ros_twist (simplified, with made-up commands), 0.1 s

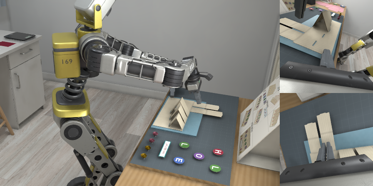R 553 -137 81, 31 -8 -95, -53 -84 -10, 4. L 476 30 40, -31 -84 -45, -94 35 -1, 0. Base. Camera -120 -1441 817, 24 86 -44, 97 -26 3

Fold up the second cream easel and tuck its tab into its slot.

right_twist: {linear: {x: 0.200, y: -0.134, z: -0.021}, angular: {x: 0.33, y: 0.11, z: 0.07}}
right_gripper: {position: 0.007}
left_twist: {linear: {x: -0.001, y: 0.000, z: -0.018}, angular: {x: 0.00, y: 0.00, z: 0.00}}
left_gripper: {position: 0.000}
cmd_vel: {linear: {x: 0.000, y: 0.000}, angular: {z: 0.00}}
